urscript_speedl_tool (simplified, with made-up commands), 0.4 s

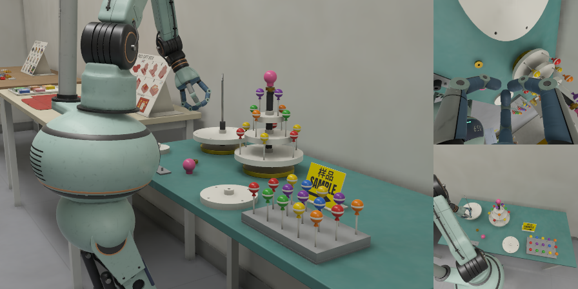R -56 312 1774, 44 85 -28, 72 -52 -46, 11, tips 0 -17 132, 10 6 131, -10 6 131. Base. Camera 499, 0 24 97, 100 0 0

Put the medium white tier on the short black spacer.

speedl(in_tool([-0.215, 0.123, 0.130, -0.03, -0.44, 0.71]), a=5)
rq_move(235)
set_thumb([0.000, 0.002, 0.000])
set_index([-0.001, -0.001, 0.001])
set_middle([0.001, -0.001, 0.001])
set_base([0.000, 0.000, 0.000])
